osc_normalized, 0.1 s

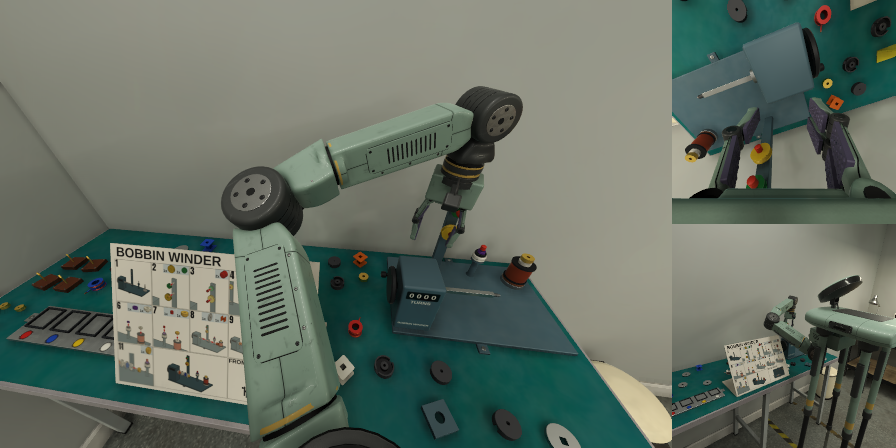R 660 -148 245, 6 5 -100, 32 94 7, 62. Base. Camera 243 12 553, 80 11 -58, 14 -99 0

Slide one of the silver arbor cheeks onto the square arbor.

[0.000, 0.000, 0.000, 0.000, 0.000, 0.000, -0.03, 0.000, 0.121, 0.000]
